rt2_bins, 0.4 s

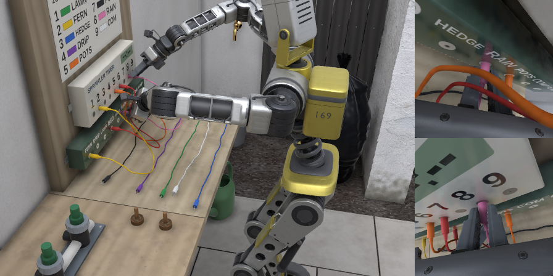R 615 -123 209, 68 34 -65, 4 -90 -43, 12. L 611 -45 93, 70 -39 -60, 2 -83 56, 12. Base. Camera -68 1314 909, 23 -82 -53, -96 -27 0

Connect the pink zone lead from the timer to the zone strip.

0 132 128 128 128 128 128 255 124 127 127 128 128 128 255 128 128 128
